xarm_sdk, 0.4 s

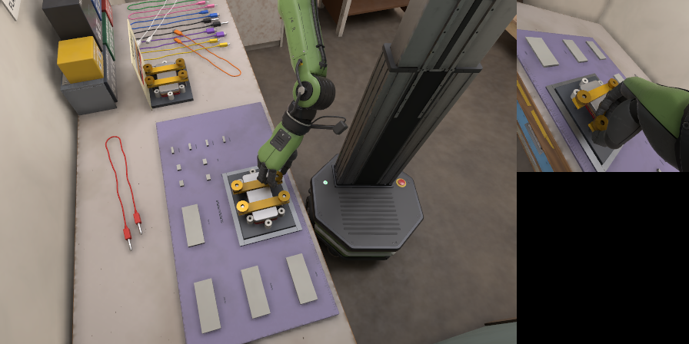R 272 -463 70, -1 1 -100, 68 -73 -1, 24, tips 15 27 124, 24 65 125, 6 66 125, -10 40 66. Base. Camera 651 -512 728, -51 0 -86, 0 100 1
arm.set_servo_cartesian([271.7, -462.9, 70.0, -179.4, 0.1, 42.9])
arm.set_gripper_position(211)
arm.move_thumb(15.5, 26.7, 124.1)
arm.move_index(24.0, 65.5, 125.3)
arm.move_middle(6.3, 65.6, 125.0)
arm.move_ring(-9.9, 40.3, 66.1)
base.move(0.0, 0.0, 0.0)

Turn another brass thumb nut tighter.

arm.set_servo_cartesian([271.6, -462.6, 70.1, -179.5, 0.1, 42.9])
arm.set_gripper_position(37)
arm.move_thumb(18.5, 56.9, 113.3)
arm.move_index(22.1, 50.4, 120.3)
arm.move_middle(5.3, 50.2, 119.1)
arm.move_ring(-9.9, 40.3, 63.1)
